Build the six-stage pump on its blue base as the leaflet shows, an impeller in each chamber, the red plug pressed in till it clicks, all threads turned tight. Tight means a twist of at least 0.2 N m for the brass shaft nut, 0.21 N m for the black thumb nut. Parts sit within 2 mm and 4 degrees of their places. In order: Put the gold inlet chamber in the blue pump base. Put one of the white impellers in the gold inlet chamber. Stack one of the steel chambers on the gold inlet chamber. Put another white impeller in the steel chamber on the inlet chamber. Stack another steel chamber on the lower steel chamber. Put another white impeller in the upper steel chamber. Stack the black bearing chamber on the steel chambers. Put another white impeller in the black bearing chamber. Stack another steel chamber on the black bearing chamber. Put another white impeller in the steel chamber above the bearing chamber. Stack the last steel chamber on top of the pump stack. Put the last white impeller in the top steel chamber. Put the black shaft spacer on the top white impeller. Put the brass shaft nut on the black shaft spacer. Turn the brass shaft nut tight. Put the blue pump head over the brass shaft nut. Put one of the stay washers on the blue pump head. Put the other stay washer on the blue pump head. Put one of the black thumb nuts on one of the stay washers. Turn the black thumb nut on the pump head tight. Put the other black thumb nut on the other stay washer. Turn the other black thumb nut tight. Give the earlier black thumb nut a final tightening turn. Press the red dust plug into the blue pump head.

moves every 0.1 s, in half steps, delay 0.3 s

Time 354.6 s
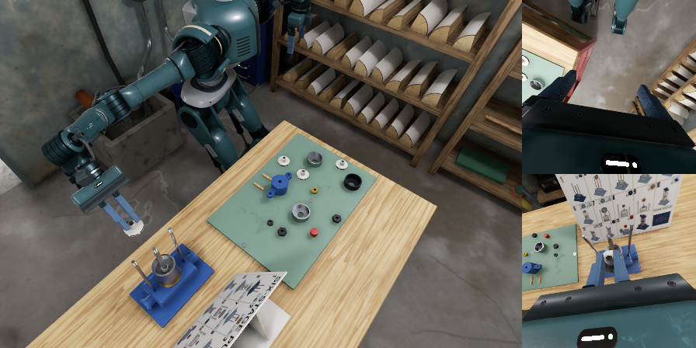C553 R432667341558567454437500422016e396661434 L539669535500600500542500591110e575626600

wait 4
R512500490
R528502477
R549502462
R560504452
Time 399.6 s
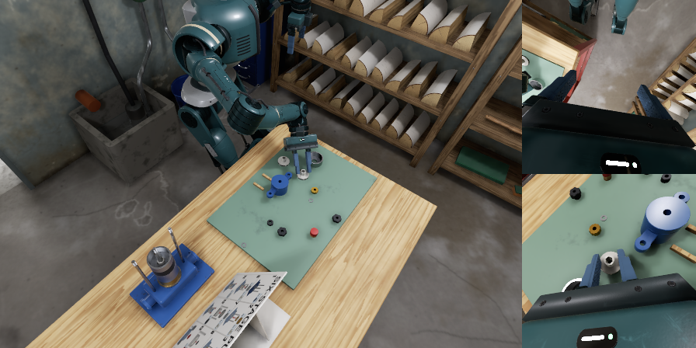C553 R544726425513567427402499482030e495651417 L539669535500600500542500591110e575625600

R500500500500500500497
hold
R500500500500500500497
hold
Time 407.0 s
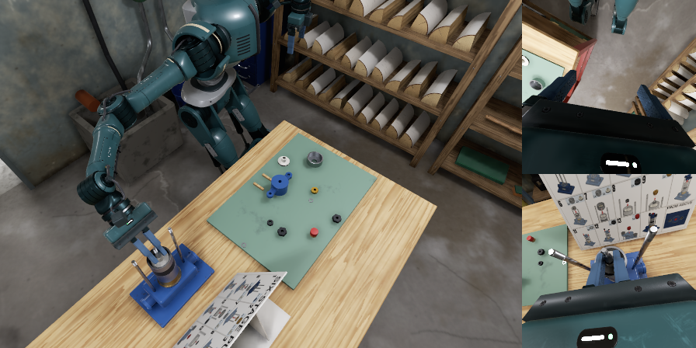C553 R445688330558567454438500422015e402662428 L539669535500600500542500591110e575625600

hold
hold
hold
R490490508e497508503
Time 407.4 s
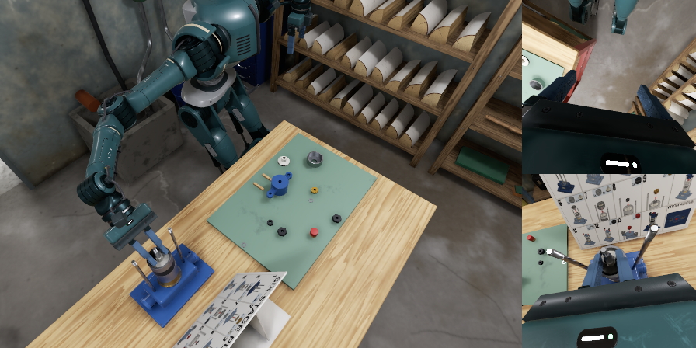C553 R445688330558567454438500421024e402662428 L539669535500600500542500591110e575625600

R478474518
R458452534
R451438553
R483444578
R526462596e458516560
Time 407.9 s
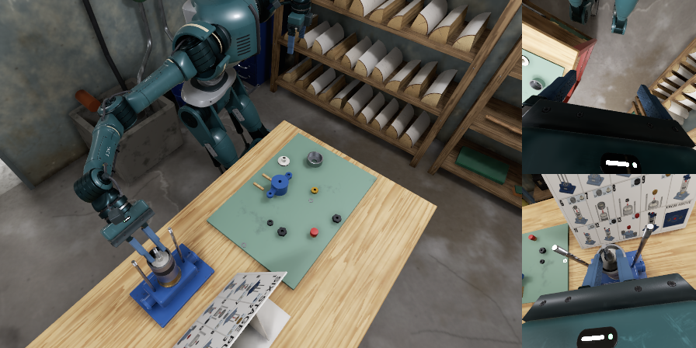C553 R442684332558567454438500421024e399662431 L539668535500600500542500591110e575625600

R561484602500496500500e464520562
R582502600500492500540e475518548
R596514595502482500540e487516530
R601522590502472498540e497516516
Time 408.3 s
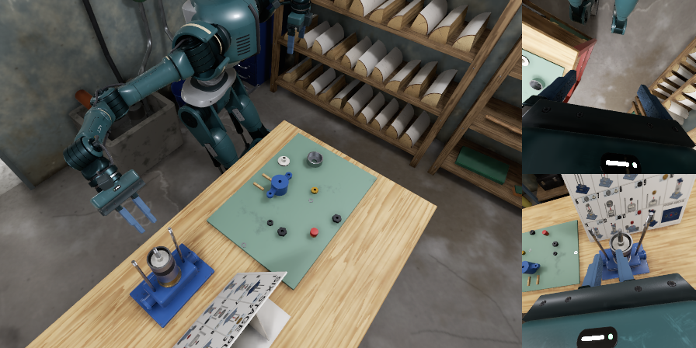C553 R439674347558567454438500422024e392664441 L538669535500600500542500591110e575625600

R610528588502464498534e504514501
R611532582500458498500e508512490
R611534582500456500500e513508480
R609534581502454500500e519504469
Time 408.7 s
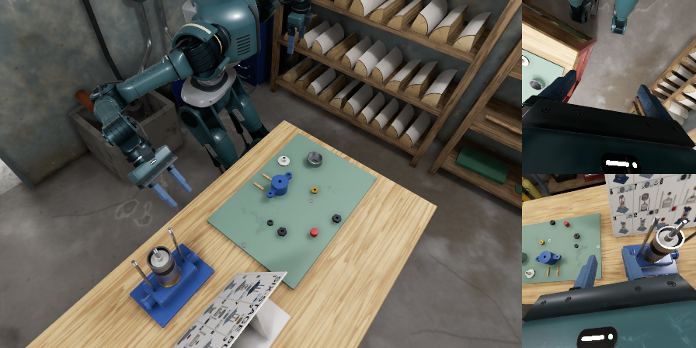C553 R461677369564567463450500413053e389668448 L539668535500600500542500591110e575625600

R609532581502454498500e523500462
R607532581500456498500e528494455
R605534581500456500500e534490448
R605532583500456500500e542482440
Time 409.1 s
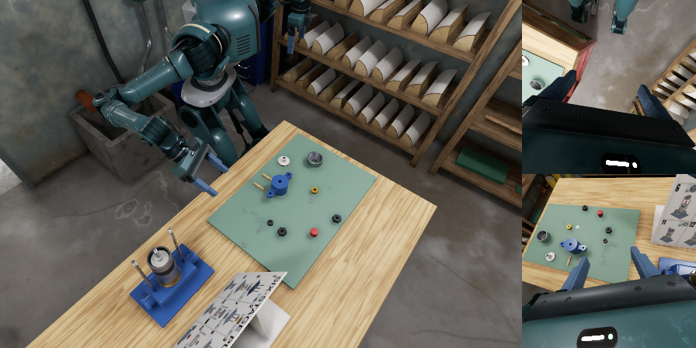C553 R481683385571568482476500403074e391669445 L539668535500600500542500591110e575625600

R603532580500456498500e552474434
R603534580500456498500e561466429
R603532580500456500500e578456423
R601532580500456500500e593440422
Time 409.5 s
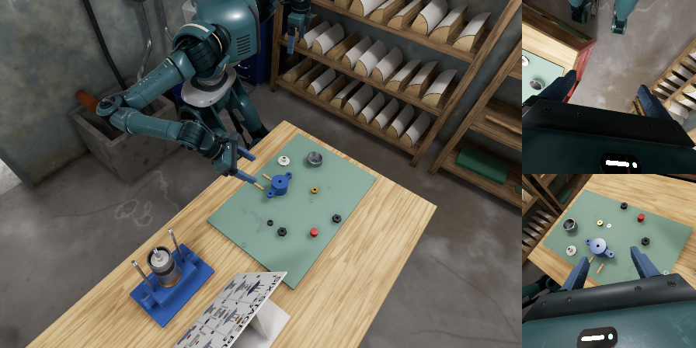C553 R504690402574567506508500400074e398666434 L539669535500600500542500591110e575625600

R599532579500458500500e611430426
R599534579500458500500e629432434
R602534578500458500500e645444446
R600534575500458500500
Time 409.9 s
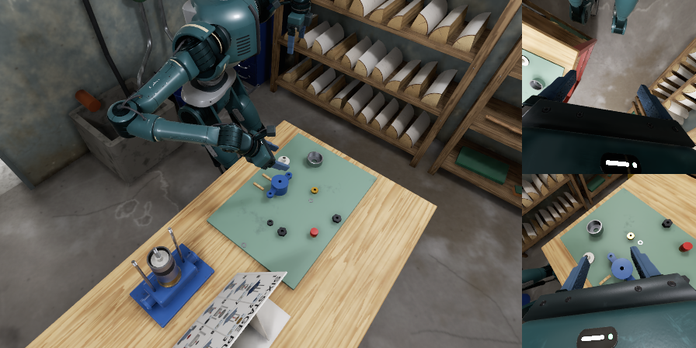C553 R528698421567567532543500410074e421653414 L539668535500600500542500591110e575625600

R593540572500460498500
R579546560500466498500
R549546539500478498500
R521538515
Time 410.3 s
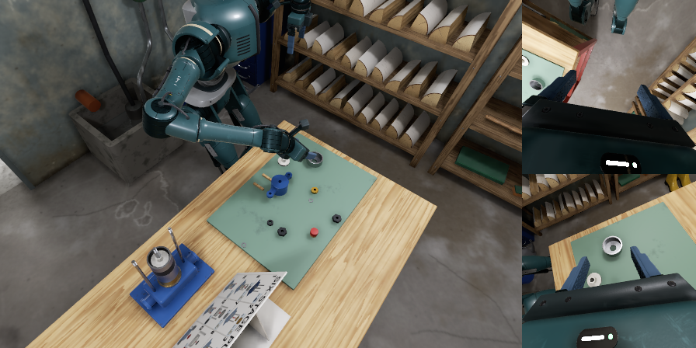C553 R548705438553568551569500427074e452644406 L539668535500600500542500591110e575625600

R506524501
R502510498500500500500
hold
R500500500
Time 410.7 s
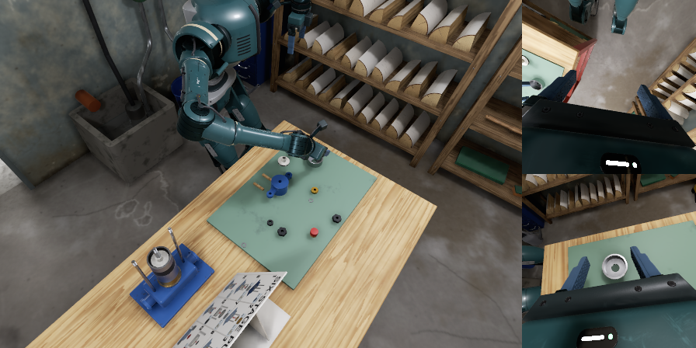C553 R557714445547567558578500437074e463647406 L539669535500600500542500591110e575625600

hold
hold
hold
R500516498
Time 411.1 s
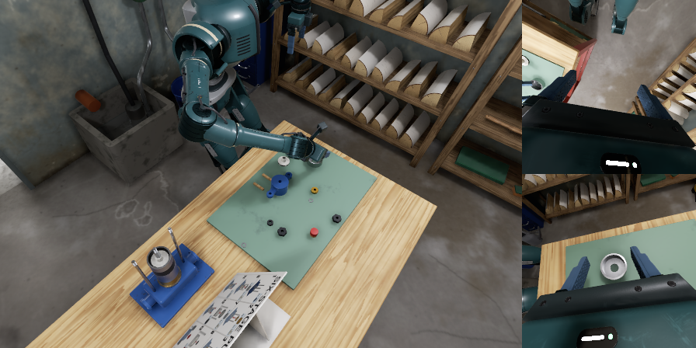C553 R557715445546567558578500438074e464647406 L539669535500600500542500591110e575625600

R498532498
R498546498
R499548496
R500542498
R500532500
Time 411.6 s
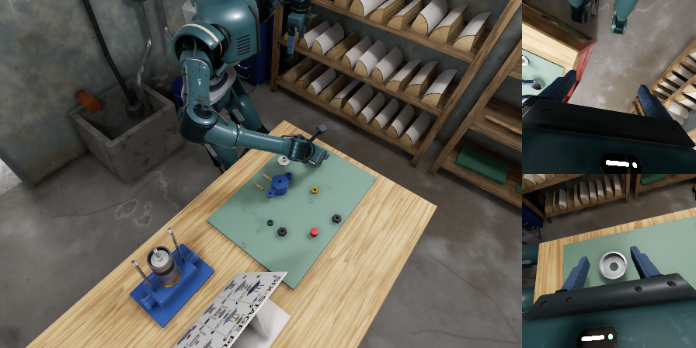C553 R557719444546567558578500438074e465650406 L539669535500600500542500591110e575625600

R500518500
R500508500500500500460
R500502500500500500460
R500502500500500500460
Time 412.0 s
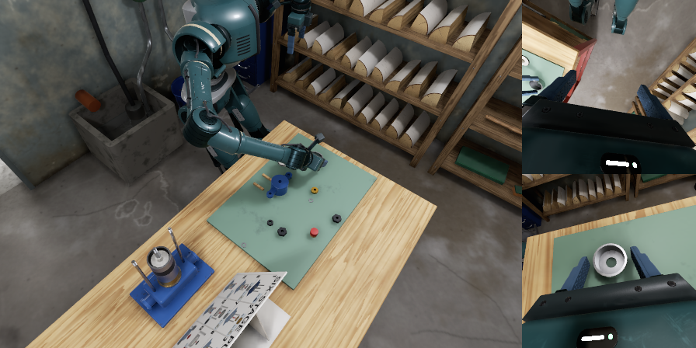C553 R557727444546567558578500438074e466654407 L539669535500600500542500591110e575625600

R500500500500502500460
R500500500500502500490
R500500500500500500490
R500500500500498500490
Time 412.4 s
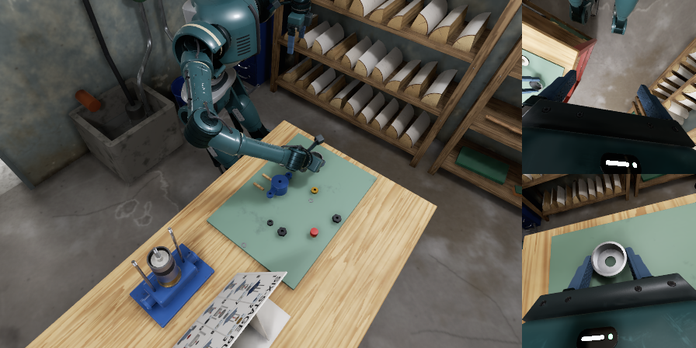C553 R557728444546567558578500438057e467654407 L539668535500600500542500591110e575625600

hold
hold
hold
hold
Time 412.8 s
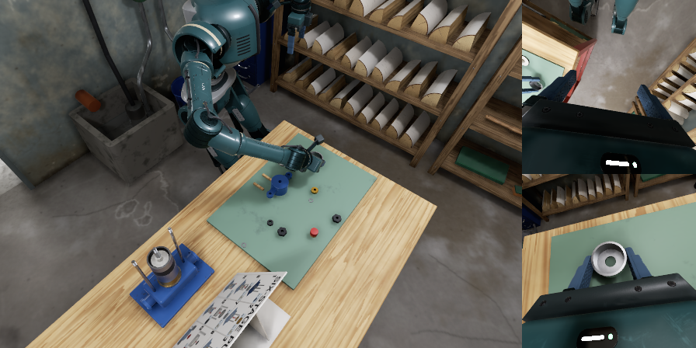C553 R557728444546567558578500438057e467654407 L539669535500600500542500591110e575625600

R500484500e496488499
R500464500e490478498
R498434498500502500500e482462496 Le498498500
R491412494500504500500
R467408474500514500500
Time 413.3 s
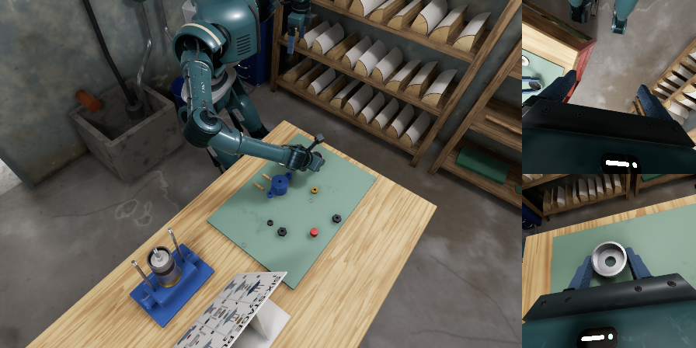C553 R557724444546567558578500438057e466652407 L539668535500600500542500591110e575625600

R437422451500528500500
R416442434502536500500
R407454428502540500500
R404462425500542500500
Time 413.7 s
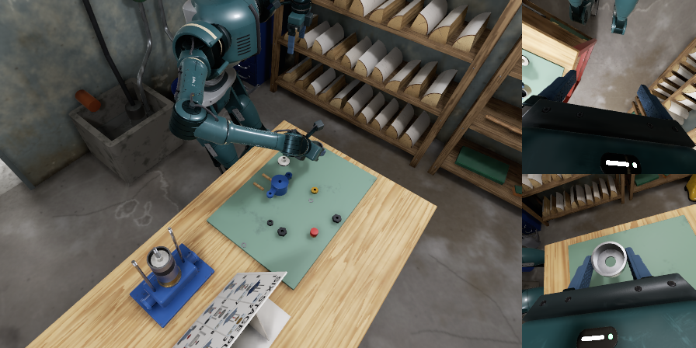C553 R552709440551568554573500431057e458645406 L539669535500600500542500591110e575625600

R402462425500542500500
R402462425500542500500e383558566
R400462423500542500500
R402464423500542500500
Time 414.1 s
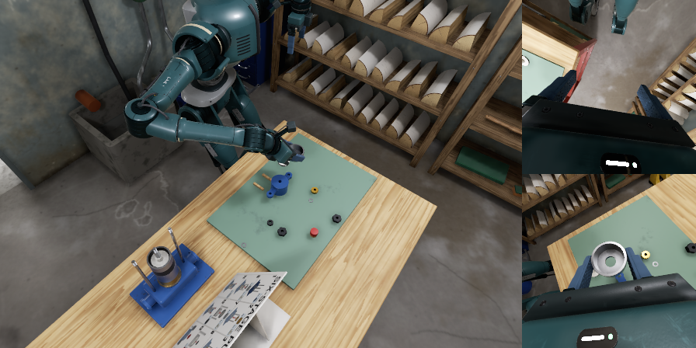C553 R530698423566567534546500411057e420652414 L539669535500600500542500591110e575625600

R400464423500542502500
R398462422500542502500e442526567
R397462420500542500500e451526565
R399462420500542500500e461518557
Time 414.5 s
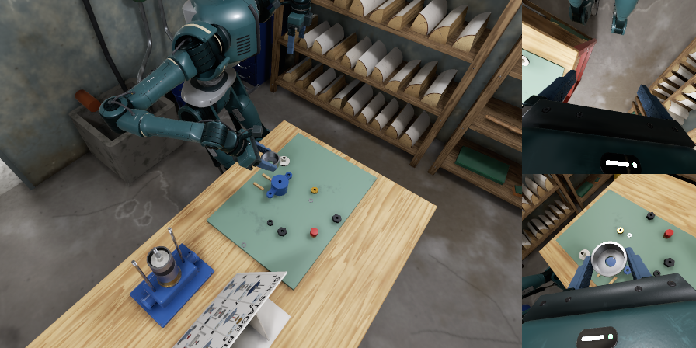C553 R509690407573567512516500401057e400661430 L539668535500600500542500591110e575625600

R395462419500542500500e466506550
R394460421500542500500e472500543
R394460421500544502500e478498534
R396462422500542502500e484494525
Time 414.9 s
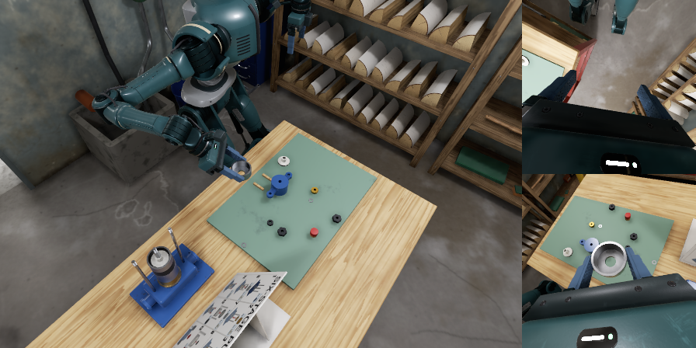C553 R491683393574567492489500401057e393665440 L539668535500600500542500591110e575625600

R397464420500540500500e488490518
R396466416498536500500e495488505
R400470414500530500500e499484494
R403476411500526502500e506482481
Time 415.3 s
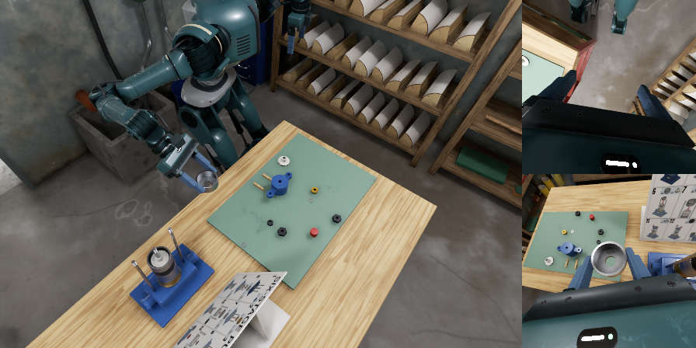C553 R465674374567567468456501410057e388665448 L539668535500600500542500591110e575625600

R409482410498520502500e512484472
R416486410498512500500e521484460
R426492416500506500500e526480455
R447496435e525484462
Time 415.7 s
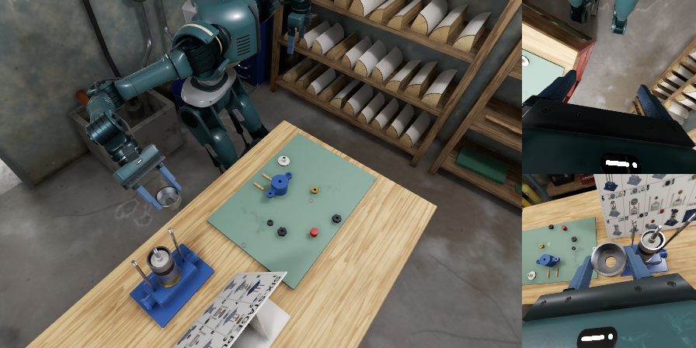C553 R444669355559567456440500420057e389661445 L539669535500600500542500591110e575625600

R468498458498502502500
R486496479
R496498491
R500500498
